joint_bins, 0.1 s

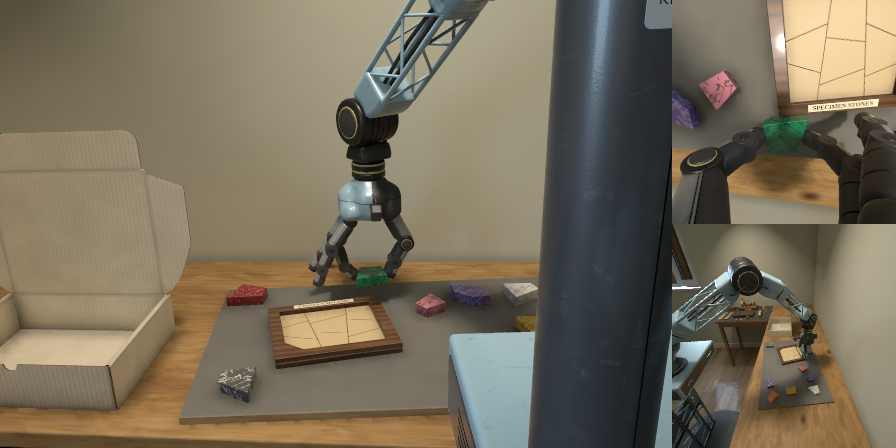R joints -10 54 19 83 -21 46 -57, 779 291 81, 0 1 -100, -6 100 1, 44, tips 0 -35 175, 30 98 175, 0 32 178, -30 106 172. Torso joints 565. Base. Camera -297 301 544, 94 4 -33, 3 -100 -5

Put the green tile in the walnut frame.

132 127 135 132 120 127 104 48 128 127 128 128 127 128 128 129 128 128 128 128 128 128 128 128
